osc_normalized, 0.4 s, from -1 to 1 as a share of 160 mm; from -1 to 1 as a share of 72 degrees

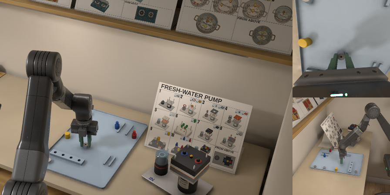R 589 5 25, 0 0 -100, 12 -99 0, 23. Base. Camera -711 -540 1219, 81 17 -56, 23 -97 4

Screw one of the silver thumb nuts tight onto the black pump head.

[-0.061, -0.313, 0.263, -0.001, 0.000, 0.104, 1.00, 0.000, 0.000, 0.000]
